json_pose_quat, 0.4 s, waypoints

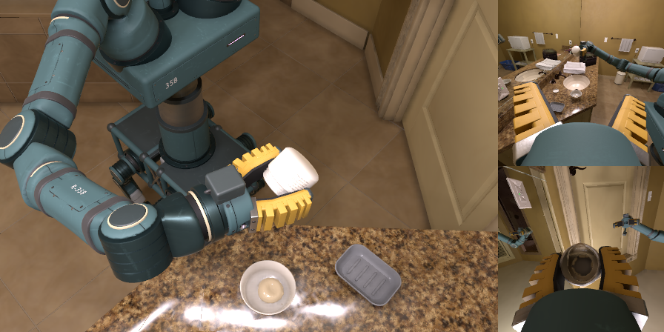R 659 -290 415, 30 95 -6, -95 30 0, 49. L 541 195 470, 18 -98 -7, -98 -18 -11, 87. Camera 834 -550 890, -39 42 -82, 72 70 2
{"right": {"position": [0.659, -0.290, 0.415], "rotation": [0.554, -0.431, 0.587, 0.403], "gripper": 0.049}, "left": {"position": [0.541, 0.195, 0.470], "rotation": [0.407, 0.537, -0.496, 0.548], "gripper": 0.087}}

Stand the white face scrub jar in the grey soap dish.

{"right": {"position": [0.660, -0.281, 0.342], "rotation": [0.385, -0.571, 0.637, 0.346], "gripper": 0.040}, "left": {"position": [0.540, 0.195, 0.470]}}
